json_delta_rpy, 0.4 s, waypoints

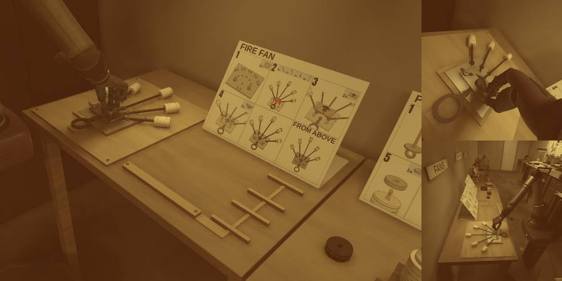R 416 -21 67, -1 0 -100, 95 32 -1, 9, tips 15 33 124, 23 57 125, 6 57 126, -10 43 57, -22 42 52. Base. Camera -189 -896 612, 67 52 -53, 65 -76 7

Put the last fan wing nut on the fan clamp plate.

{"arm": {"position": {"x": -4.0, "y": 0.8, "z": -8.0}, "rotation": {"roll": 0.1, "pitch": 1.0, "yaw": 0.5}, "grip": 0.00, "thumb": {"thumb_x": 0.0, "thumb_y": 7.0, "thumb_z": -2.0}, "index": {"index_x": -0.2, "index_y": -2.9, "index_z": -0.8}, "middle": {"middle_x": 0.1, "middle_y": -4.5, "middle_z": -1.9}, "ring": {"ring_x": -0.1, "ring_y": 0.1, "ring_z": -0.2}, "little": {"little_x": 0.8, "little_y": -0.3, "little_z": -0.7}}, "base": {"forward": 0.0, "left": -0.1, "turn_left": 0.0}}
